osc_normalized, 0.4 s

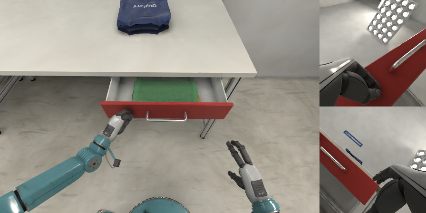R 318 -246 722, 73 12 -67, 66 11 74, 96, tips 15 -12 123, 21 105 124, 4 106 125. L 502 124 699, 73 -43 -53, -46 27 -85, 0, tips 15 -41 124, 21 -51 126, 5 -48 123. Base. Head 0 56. Camera 176 0 1261, 56 0 -83, 0 -100 0

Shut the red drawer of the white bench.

[0.000, 0.000, 0.000, 0.000, 0.000, 0.000, -1.00, 0.000, 0.000, 0.000, 0.000, 0.000, 0.000, 0.000, 0.000, 0.000, 0.170, -0.001, 0.005, 0.000, 0.000, 0.000, 1.00, 0.000, 0.000, 0.000, 0.000, 0.000, 0.000, 0.000, 0.000, 0.000, 0.000, 0.000, 0.000, 0.000, 0.000]
